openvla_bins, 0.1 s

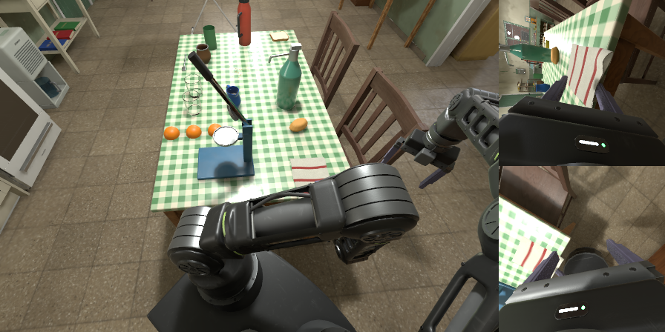R 474 21 683, 0 56 83, 77 53 -36, 110. L 252 96 816, -7 -47 88, 4 88 48, 66. Camera 1526, 0 -56 -83

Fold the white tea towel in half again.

128 128 128 128 128 128 255 128 127 128 128 128 128 59
